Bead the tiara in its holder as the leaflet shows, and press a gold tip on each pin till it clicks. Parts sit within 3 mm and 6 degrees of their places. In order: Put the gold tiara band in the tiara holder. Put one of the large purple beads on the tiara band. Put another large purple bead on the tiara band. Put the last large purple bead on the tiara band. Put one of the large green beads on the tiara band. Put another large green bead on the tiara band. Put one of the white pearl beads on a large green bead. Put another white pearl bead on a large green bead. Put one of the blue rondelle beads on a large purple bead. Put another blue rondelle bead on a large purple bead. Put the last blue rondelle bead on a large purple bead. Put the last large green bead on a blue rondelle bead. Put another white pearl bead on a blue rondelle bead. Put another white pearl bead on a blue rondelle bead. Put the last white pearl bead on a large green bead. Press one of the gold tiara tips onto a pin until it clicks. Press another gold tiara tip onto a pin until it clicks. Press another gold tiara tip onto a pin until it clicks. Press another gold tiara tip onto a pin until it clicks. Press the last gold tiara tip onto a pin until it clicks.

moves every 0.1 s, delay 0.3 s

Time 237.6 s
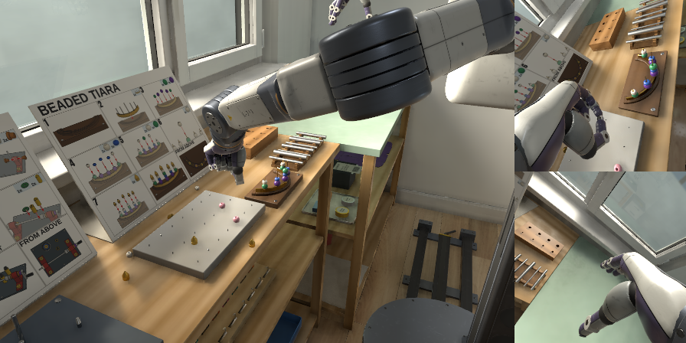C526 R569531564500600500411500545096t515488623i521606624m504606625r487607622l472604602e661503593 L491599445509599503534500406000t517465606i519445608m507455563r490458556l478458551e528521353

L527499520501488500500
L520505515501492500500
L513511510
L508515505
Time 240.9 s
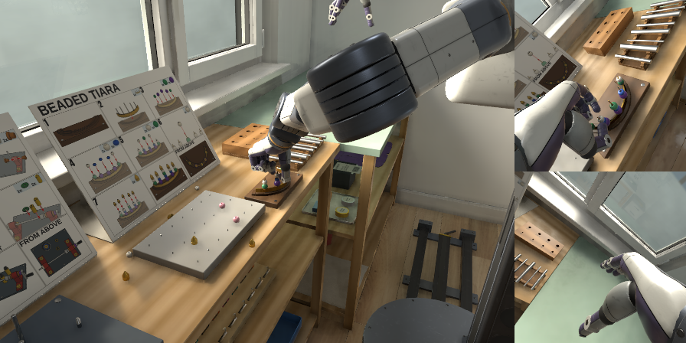C526 R568531564500600500411500545096t515488623i521606624m504606625r487607622l472604602e661502593 L508607458509599506554500416010t518471606i518435608m507456574r490459565l478461558e526529358

L486483502499496500500
L482487503500492500500
L485494503500486500500
L488499502499482500500
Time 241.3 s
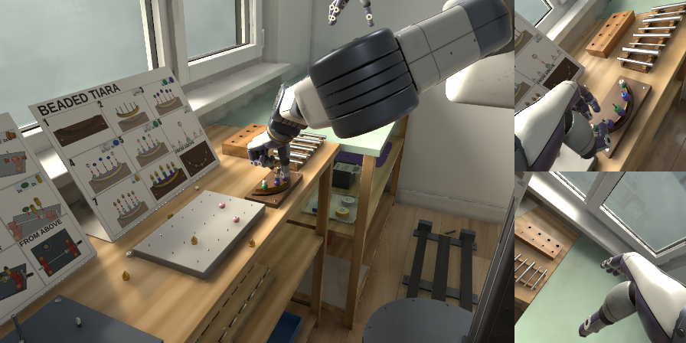C526 R569531564500600500411500545096t515488623i521606624m504606625r487607622l472604602e661502593 L506602458509599506556500417010t518471606i518435608m507456574r490460566l479461559e526527358

L489500502499480500500
L486501502500480500500e494505510
L484502503500480500500
L482503504499480501500
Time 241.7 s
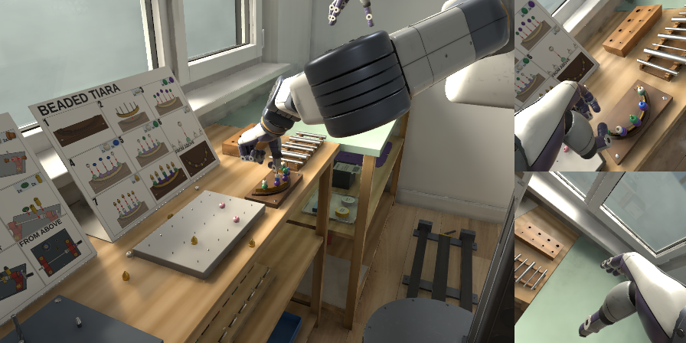C526 R568531564500600500411500545096t515488623i521606624m504606625r487607622l472604602e661502593 L501601459507599507572499431010t518471606i518435608m507456574r490460566l479461559e525529359

L481503504499480500500
L481504504499481500500
L480503503499480500500
L481504503499480501500
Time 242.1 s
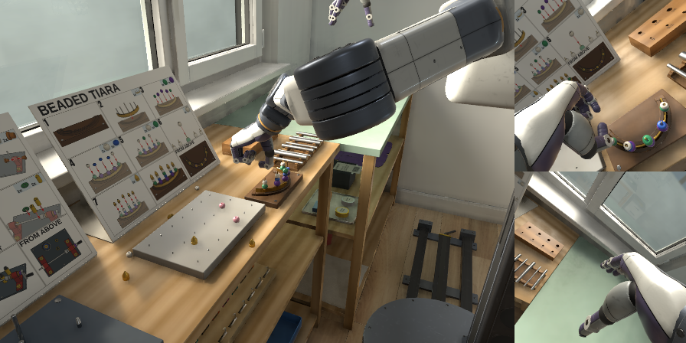C526 R568531564500600500411500545096t515488623i521606624m504606625r487607622l472604602e661503593 L494602461505600508588499453010t518471606i518435608m507456574r490460566l479461559e522531364

L480503504499480501500
L481504504499480500500
L480503504499480500500e491506522
L480504504499480500500e491505522
